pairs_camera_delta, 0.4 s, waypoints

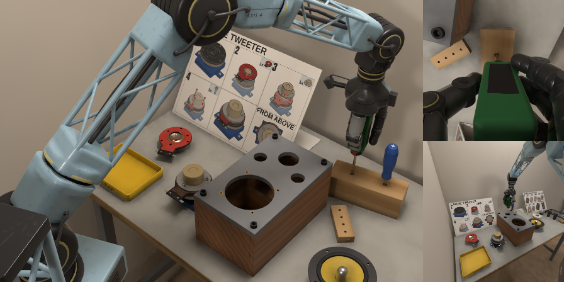R 356 -8 1439, 2 76 65, 49 -57 66, 36, tips 0 -23 177, 30 30 181, 0 36 179, -30 17 178. Camera 1125, -2 -76 -65

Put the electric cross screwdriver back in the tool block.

position x=+0 y=+27 z=+23 grip=-15 thumb thumb_x=+0 thumb_y=+20 thumb_z=-7 index index_x=+0 index_y=-15 index_z=-4 middle middle_x=+0 middle_y=-21 middle_z=-5 ring ring_x=+0 ring_y=+0 ring_z=+0
